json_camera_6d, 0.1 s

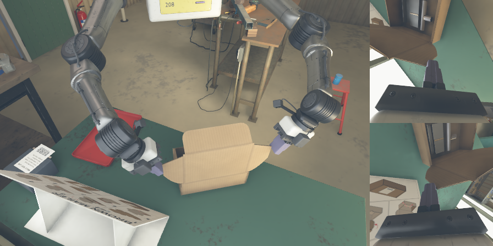R -78 130 688, 50 55 67, 84 -49 -23, 0. L 283 76 738, -48 70 54, 85 23 47, 0. Base. Camera 1605, -1 -72 -70
{"right": {"position": [-0.078, 0.130, 0.688], "rotation": [-0.198, -0.681, 0.705, 0.843, -0.485, -0.233], "gripper": 0.000}, "left": {"position": [0.283, 0.076, 0.738], "rotation": [-0.204, -0.681, 0.703, 0.854, 0.227, 0.468], "gripper": 0.000}, "base": [0.000, 0.000, 0.000]}

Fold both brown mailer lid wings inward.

{"right": {"position": [-0.076, 0.116, 0.702], "rotation": [-0.197, -0.681, 0.705, 0.843, -0.485, -0.233], "gripper": 0.000}, "left": {"position": [0.272, 0.063, 0.751], "rotation": [-0.198, -0.682, 0.704, 0.855, 0.231, 0.464], "gripper": 0.000}, "base": [0.000, 0.000, 0.000]}
